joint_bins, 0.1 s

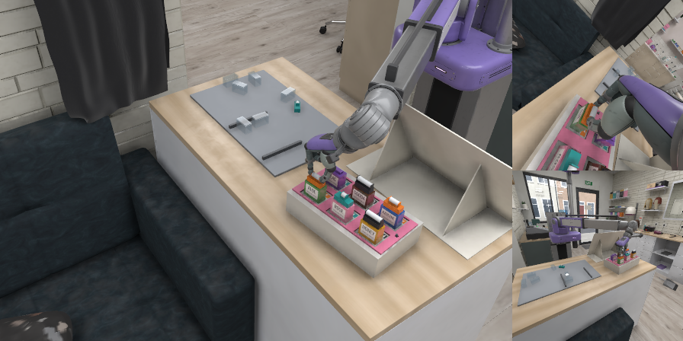R joints -28 91 305 -35 -104 107, 770 258 1023, -1 0 -100, 10 -100 0, 6, tips 16 28 122, 17 66 123, 7 33 70, -8 29 64, -17 31 56. Torso joints 709. Base. Camera 1454 959 1869, -44 -61 -65, -82 58 1

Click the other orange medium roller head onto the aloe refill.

128 128 128 128 128 128 18 128 128 128 128 128 128 128 128 128 128 128 128 128 128 128 128 128 128 128
